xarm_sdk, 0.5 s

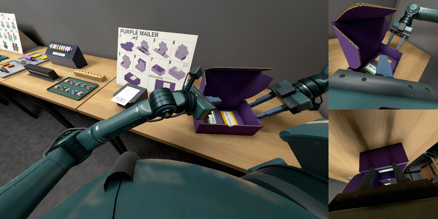R 279 -453 80, 21 61 -76, -94 33 0, 50. L 319 -271 140, 9 -95 -31, -100 -10 0, 0. Base. Head -16 48. Camera 104 -20 399, 65 -19 -74, -28 -96 0
right.set_servo_cartesian([279.1, -452.6, 80.5, 179.9, 40.4, -109.6])
right.set_gripper_position(384)
left.set_servo_cartesian([318.7, -271.5, 139.9, -179.4, -72.0, -85.1])
left.set_gripper_position(0)
base.move(0.0, 0.0, 0.0)
head.move(-16.4, 47.6)

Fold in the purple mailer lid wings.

right.set_servo_cartesian([279.1, -452.4, 66.7, 179.4, 39.1, -109.9])
right.set_gripper_position(386)
left.set_servo_cartesian([329.0, -232.2, 132.5, -176.3, -59.3, -97.4])
left.set_gripper_position(365)
base.move(-0.1, -0.1, 0.0)
